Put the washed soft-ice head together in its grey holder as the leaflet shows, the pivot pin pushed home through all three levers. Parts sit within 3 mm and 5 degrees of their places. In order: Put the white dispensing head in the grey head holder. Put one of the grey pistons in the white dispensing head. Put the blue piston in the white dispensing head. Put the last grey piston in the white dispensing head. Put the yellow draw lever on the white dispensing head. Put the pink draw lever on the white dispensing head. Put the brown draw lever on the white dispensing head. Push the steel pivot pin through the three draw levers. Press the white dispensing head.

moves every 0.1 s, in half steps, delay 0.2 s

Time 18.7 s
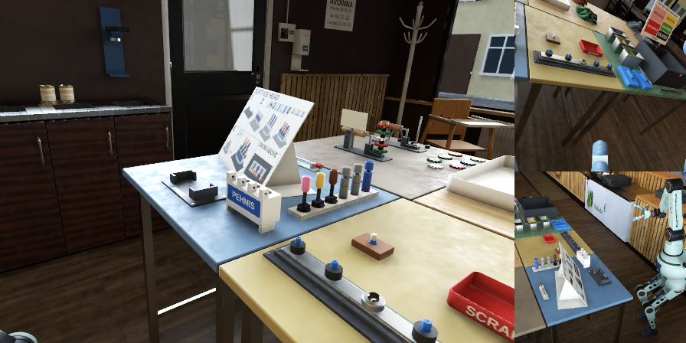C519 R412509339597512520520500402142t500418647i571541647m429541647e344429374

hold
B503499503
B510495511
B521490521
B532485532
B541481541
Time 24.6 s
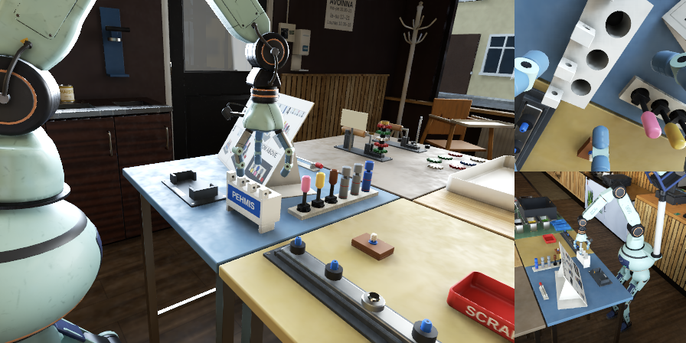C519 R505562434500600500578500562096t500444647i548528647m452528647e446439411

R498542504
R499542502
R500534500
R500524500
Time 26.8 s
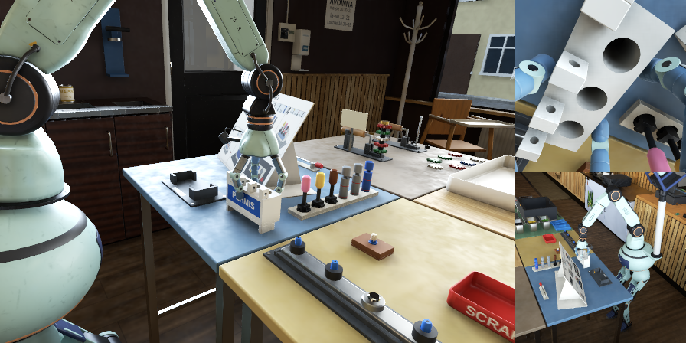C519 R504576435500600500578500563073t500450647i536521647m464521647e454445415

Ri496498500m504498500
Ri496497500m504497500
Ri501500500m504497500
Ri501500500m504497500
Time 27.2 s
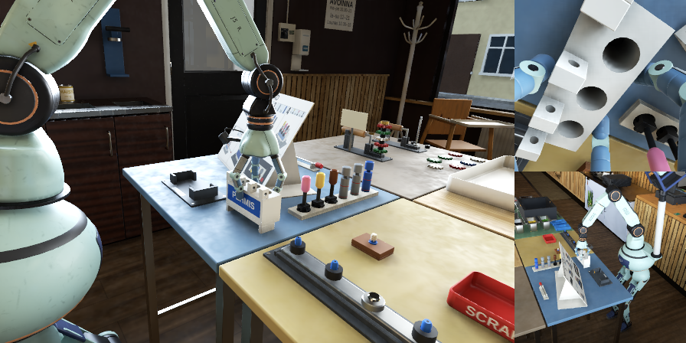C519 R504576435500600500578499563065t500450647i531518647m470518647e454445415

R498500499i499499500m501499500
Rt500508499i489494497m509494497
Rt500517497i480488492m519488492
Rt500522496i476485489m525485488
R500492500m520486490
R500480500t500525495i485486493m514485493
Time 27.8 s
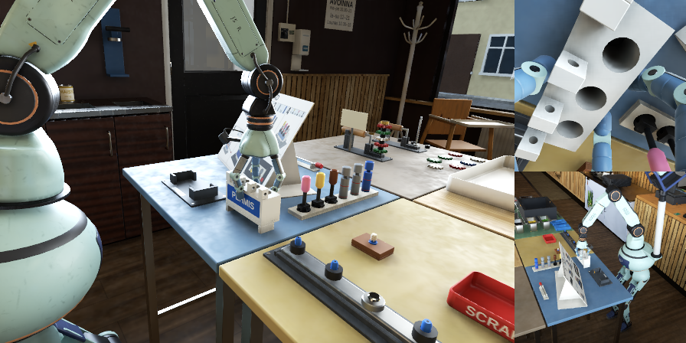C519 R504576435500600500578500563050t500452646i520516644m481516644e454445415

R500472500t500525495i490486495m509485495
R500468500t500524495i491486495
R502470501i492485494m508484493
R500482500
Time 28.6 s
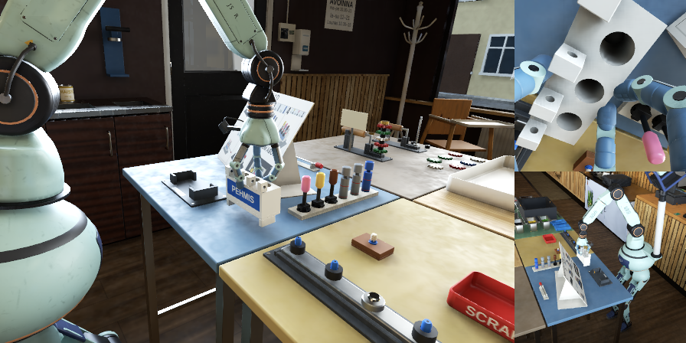C519 R504570435501600500578499563042t500450647i512514642m488514642e450442413

R497478501i493487494m507487494
R493458506
R477446520
R458446538497502501500
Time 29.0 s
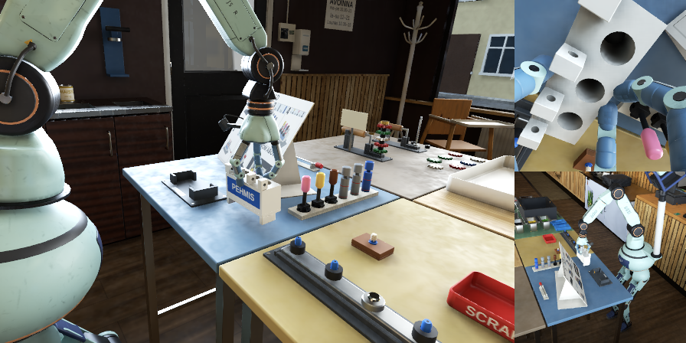C519 R503566436501600500578499563042t500451647i512515642m489515642e447440412

R440460556
R430478569499502502500
R424490572500502504500
R423492574500502504500
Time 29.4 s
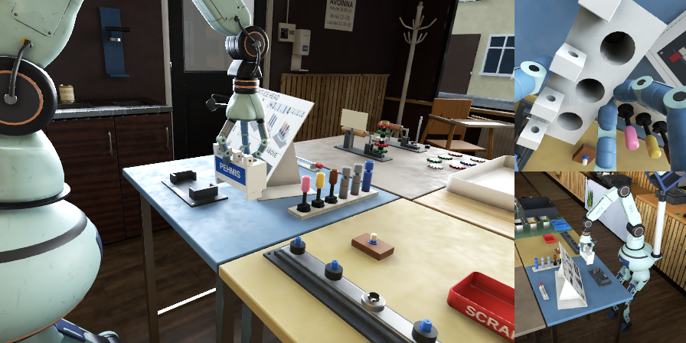C519 R493558445501600499578500562042t500451647i512515642m489515642e439436412

R423492574498502504500
R423492574
R426492571501502503500
R431496567501502503500
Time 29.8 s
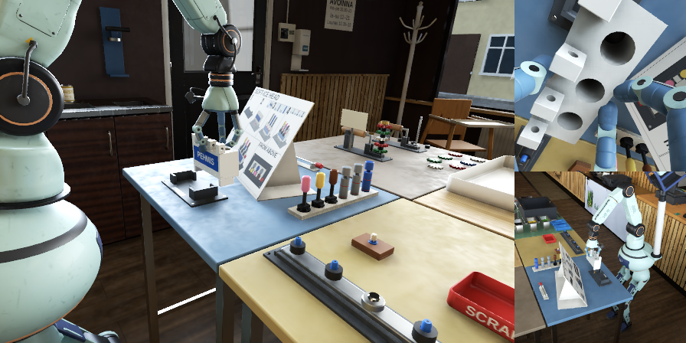C519 R476556461500600498579502561042t500451647i512515642m489515642e433435416

R445510551
R463524536
R481528517500502504500
R495524506
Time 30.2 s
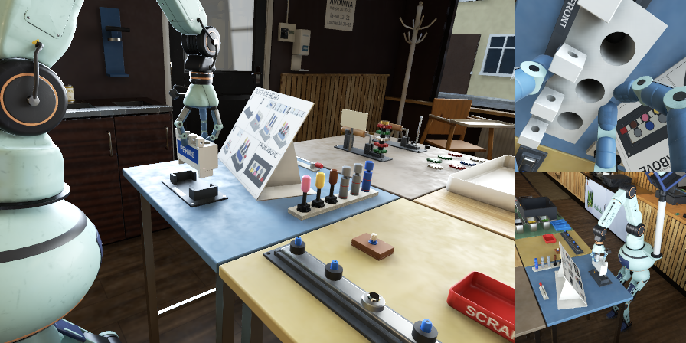C519 R463558474499600498580502560042t500451647i512515642m489515642e430436420

R500514500500500500500
hold
hold
hold
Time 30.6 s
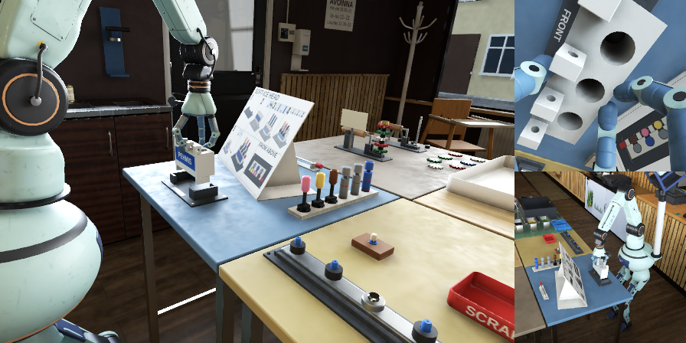C519 R462563476499600498580502559042t500451647i512515642m489515642e431438425

R498502499498498504500
R499508497
R499512497
R499512497499500502500
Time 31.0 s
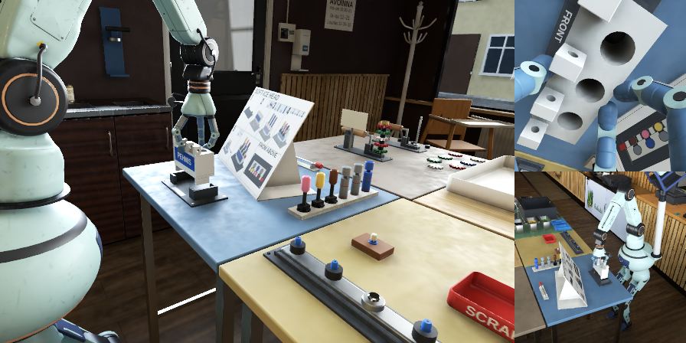C519 R461564476497600497580504560042t500451647i512515642m489515642e432438425

R498512499
R500512500
R500518500
R500522500
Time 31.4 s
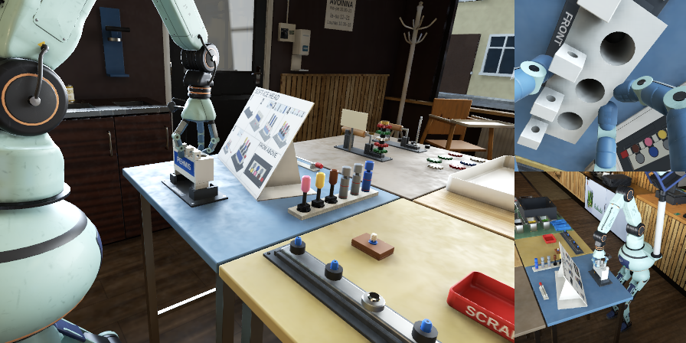C519 R461567475497600497580504560042t500451647i512515642m489515642e433439427

R500522500
R500518500
R500510500
hold
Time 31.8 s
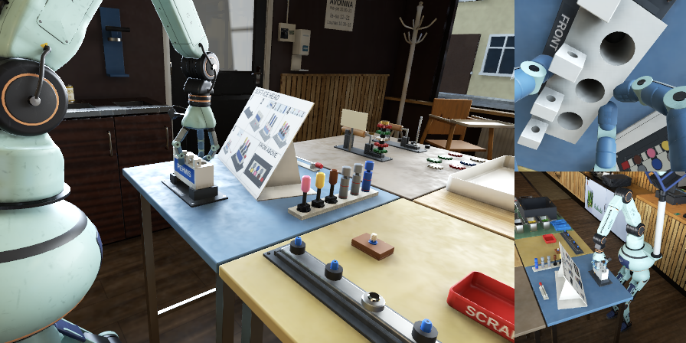C519 R461573475497600497580504560042t500451647i512515642m489515642e435442430

hold
R500504500t500513498i496494497m504494497
Rt500499500i499500500m501500500
Rt500498500i502501500m498501500
Rt500496500i504502500m496502500
Rt500491500i518507503m482507503
Rt500487500i533515504m467515504
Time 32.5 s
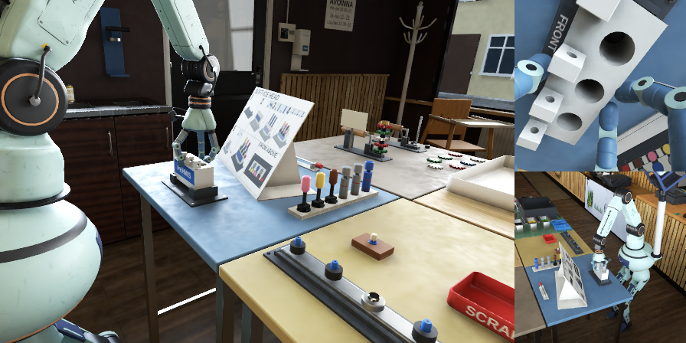C519 R461573475497600497580505560045t500448647i512516642m488516642e435442430

Rt500494500i527509504m472509504
Rt500502500
Rt500508500i506499500m494499500
Rt500509500
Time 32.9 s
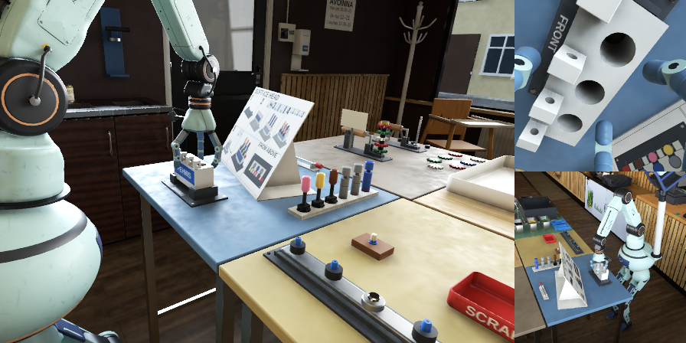C519 R461573475497600497580504560092t500439647i542527647m457527647e435442431

R500492500
R500482500m499500500
R500470500
R500462500
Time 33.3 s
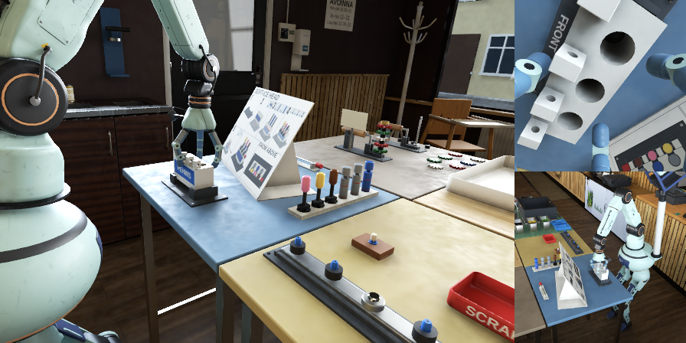C519 R461572475497600497580504560088t500447647i544526646m456526646e435442430

R500460500
R500464500
R500476500
hold
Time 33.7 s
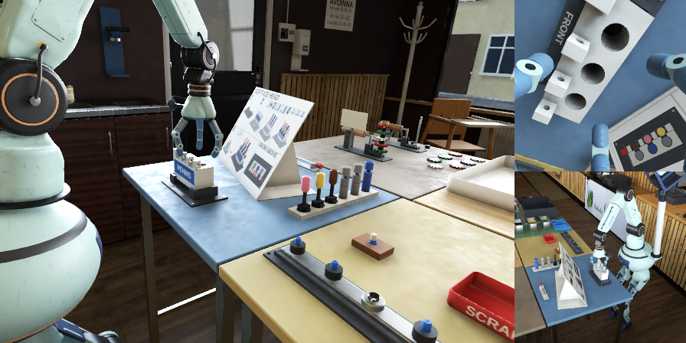C519 R461563475497600497580504560088t500448647i545526646m455526646e432438425

R500498500
hold
hold
R505484494t500512500i490494500m510494500
R512470484500498500500
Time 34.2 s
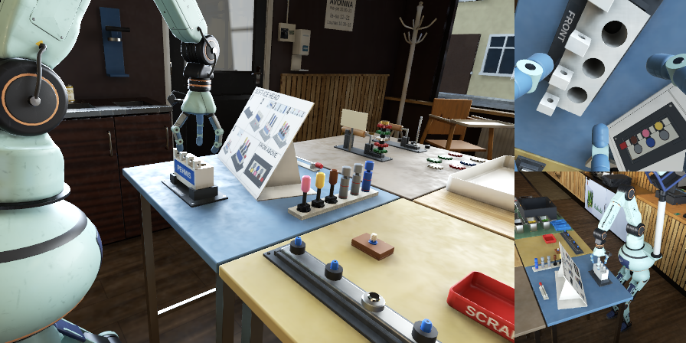C519 R461562475497600497580504560088t500448647i545526646m455526646e431438424

R527474462501496498500t500512500i490494500m510494500
R542486438501494498500t500512500i490494500m510494500
R556492425502492496500t500511500i490494500m510494500
R561496418505488494500t500509498i489494497m511493497
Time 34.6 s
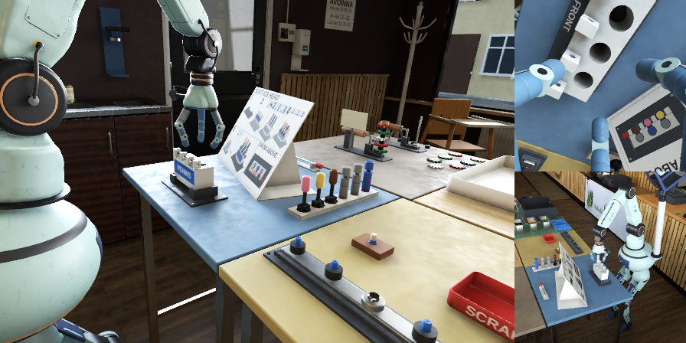C519 R464557471497600497579504561066t500459647i535520646m464521647e430435420

R567498419506484492500t500504500i497498500m503498500
R572498421504484491500t500510497i489493496m512493496
R579498431504484491500t500520492i477487489m523487489
R587496442505482489500t500498501i502501501m498501501
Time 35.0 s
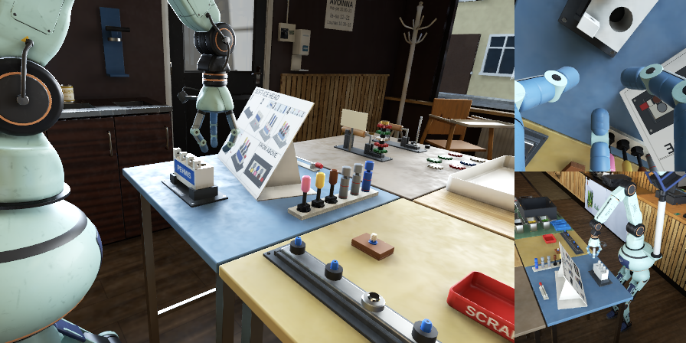C519 R477556454501600502573499568041t500471646i525514645m475514645e430433412

R594496451505482489500i510506505
R598498462504484491500
R603498474504482491500m494504502
R605498483507482490500
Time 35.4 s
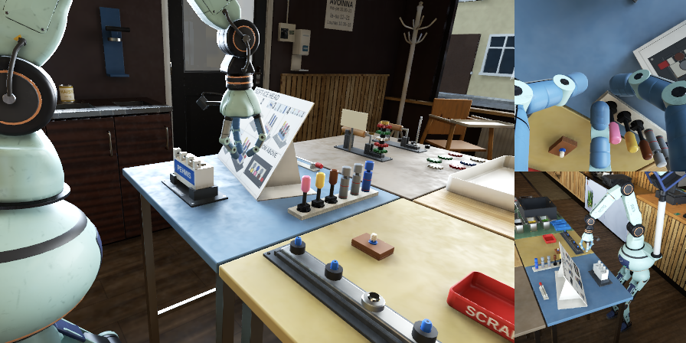C519 R499555440507599507562490578035t500473646i522512646m478512645e438435408

R605496494507484490500t500499500
R605496503505484489500
R604496514505482489500
R603498525507482490500
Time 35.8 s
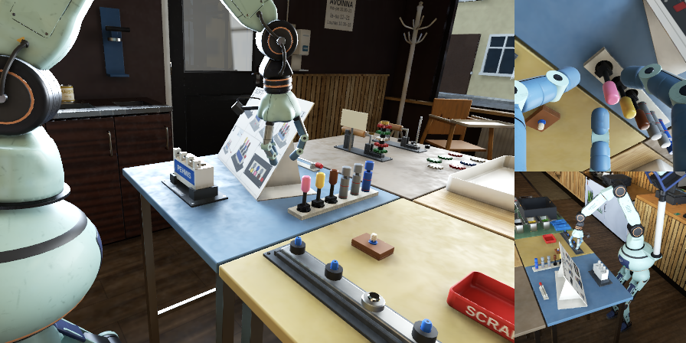C519 R522554437511598513551483584042t500471647i525514647m475514646e450441409

R596498535507484490500
R593498546507484490500
R587498559507482490500
R581498567509482491500
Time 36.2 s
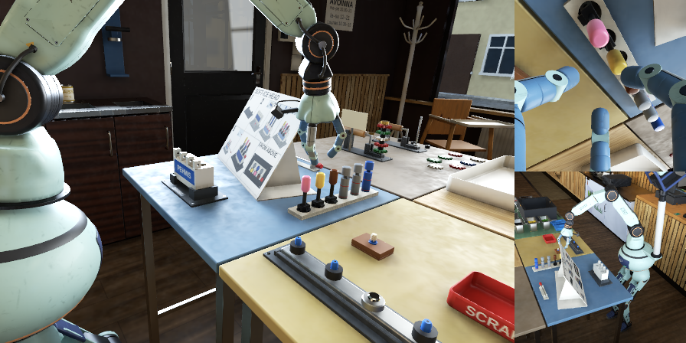C519 R544554443515597519538476589042t500471647i525514647m475514646e463451411

R575498575509484491500
R570498582507486490500
R563500583506488492500
R554506577504492495500
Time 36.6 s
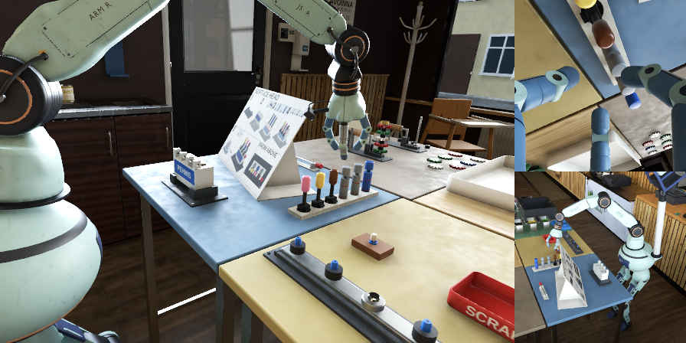C519 R562553458518595526525470592042t500471647i525514647m475514646e474465416

R540524556504496497500
R525538536
R512538517
R504530506
